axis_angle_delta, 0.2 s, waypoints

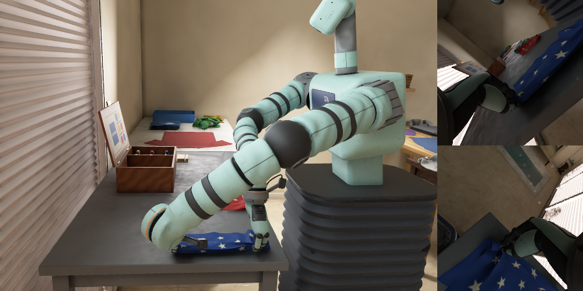R 340 230 27, 0 -36 -93, 1 93 -36, 0, tips 12 33 104, 21 42 105, 3 44 105. L 551 229 27, 0 -36 -93, 1 93 -36, 0, tips 13 -31 105, 19 -43 106, 4 -41 105. Base. Camera 520 1014 478, -9 -97 -24, -100 8 3

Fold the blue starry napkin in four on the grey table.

right position: 0.0 0.4 0.0; rotation: 1.00 0.08 0.00 3.0; gripper: 3.0; thumb: 0.1 -1.8 0.0; index: -0.2 2.1 0.0; middle: 0.0 1.8 0.0
left position: 0.0 0.3 0.0; rotation: 1.00 -0.08 0.00 3.1; gripper: 3.2; thumb: 0.0 1.6 0.0; index: 0.0 -2.0 0.0; middle: -0.1 -2.3 0.1
base: 0.0 0.0 0.0
